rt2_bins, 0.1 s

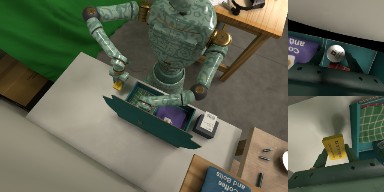R 489 -198 904, 20 -1 -98, 0 100 -1, 54. L 606 40 815, 20 3 -98, 1 -100 -3, 70. Base. Camera 856 164 1864, -35 -17 -92, -48 88 2

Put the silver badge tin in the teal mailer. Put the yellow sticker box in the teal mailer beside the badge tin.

0 129 129 128 128 128 128 135 126 129 141 128 128 128 94 128 128 128
